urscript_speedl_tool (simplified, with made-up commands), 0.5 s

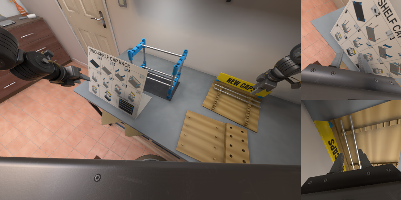R 641 480 412, 13 98 17, -56 21 -80, 44. L -345 371 382, 8 82 57, 97 -19 14, 44. Base. Head 1 54. Camera 614, 0 82 57, 100 0 0

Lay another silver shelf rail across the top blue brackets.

right: speedl(in_tool([-0.074, 0.039, 0.142, -0.02, -0.48, 0.01]), a=5)
right: rq_move(173)
left: speedl(in_tool([0.000, 0.000, 0.000, 0.00, 0.00, 0.00]), a=5)
left: rq_move(154)
set_base([0.000, 0.000, 0.000])
set_head([0.00, 0.00])
